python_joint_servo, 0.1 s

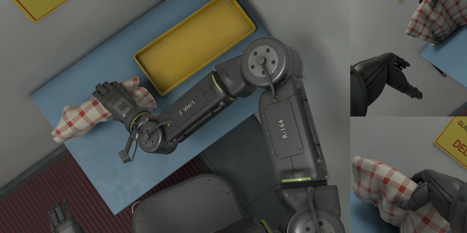R joints 88 18 -123 116 3 -66 121, 484 52 185, 34 26 -90, 87 27 41, 49, tips 16 8 104, 17 71 105, 3 68 105, -10 65 102, -24 65 92. L joints -36 65 -43 136 -62 -68 104, 268 253 90, 45 8 -89, -89 -8 -46, 74, tips 13 5 105, 18 -80 107, 3 -83 105, -11 -83 102, -23 -82 89. Torso joints 871. Base. Camera 257 -40 1296, 12 -4 -99, -40 -92 -1
right.servo_j([1.541, 0.320, -2.149, 2.018, 0.047, -1.160, 2.109])
right.gripper.move(0.049)
right.move_thumb(0.016, 0.008, 0.104)
right.move_index(0.017, 0.071, 0.105)
right.move_middle(0.003, 0.068, 0.105)
right.move_ring(-0.010, 0.065, 0.102)
right.move_little(-0.024, 0.065, 0.092)
left.servo_j([-0.624, 1.130, -0.752, 2.374, -1.083, -1.180, 1.812])
left.gripper.move(0.074)
left.move_thumb(0.013, 0.005, 0.105)
left.move_index(0.018, -0.080, 0.107)
left.move_middle(0.003, -0.083, 0.105)
left.move_ring(-0.011, -0.083, 0.102)
left.move_little(-0.023, -0.082, 0.089)
torso.move(0.871)
base.move(0.000, 0.000, 0.000)

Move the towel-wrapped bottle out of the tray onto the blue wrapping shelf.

right.servo_j([1.476, 0.320, -2.185, 2.081, 0.007, -1.237, 2.131])
right.gripper.move(0.034)
right.move_thumb(0.017, 0.052, 0.089)
right.move_index(0.017, 0.045, 0.100)
right.move_middle(0.004, 0.055, 0.102)
right.move_ring(-0.010, 0.061, 0.101)
right.move_little(-0.023, 0.063, 0.092)
left.servo_j([-0.624, 1.128, -0.752, 2.370, -1.085, -1.179, 1.813])
left.move_thumb(0.013, 0.005, 0.104)
left.move_index(0.017, -0.083, 0.106)
left.move_middle(0.004, -0.083, 0.105)
left.move_ring(-0.011, -0.083, 0.103)
left.move_little(-0.024, -0.082, 0.089)
torso.move(0.872)
